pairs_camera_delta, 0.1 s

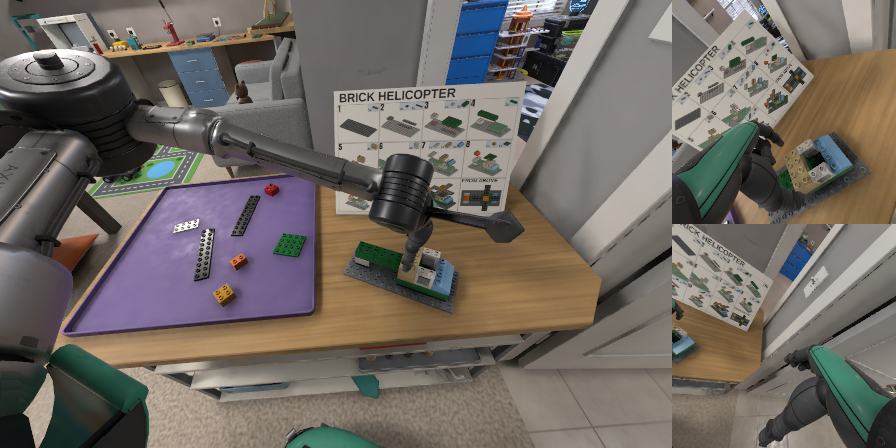R 395 -5 105, 8 70 71, 37 -68 63, 96, tips 15 -12 123, 21 106 124, 4 106 125, -13 107 122, -28 104 102. L 142 41 446, 8 70 71, -45 66 -60, 50, tips 15 -2 124, 15 -91 125, 7 -43 74, -10 -40 66, -22 -39 59. Base. Camera 460, -8 -70 -71

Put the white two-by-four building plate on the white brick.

R: position x=+0 y=+0 z=+0 | L: position x=+0 y=+0 z=+0 rotation rx=-0.1 ry=-0.1 rz=+0.0 grip=+1 thumb thumb_x=+0 thumb_y=+2 thumb_z=+0 index index_x=+0 index_y=-3 index_z=+0 middle middle_x=+0 middle_y=+0 middle_z=+0 ring ring_x=+0 ring_y=+0 ring_z=+0 little little_x=+1 little_y=+0 little_z=-1 | base forward=+0 left=+0 turn_left=+0.0
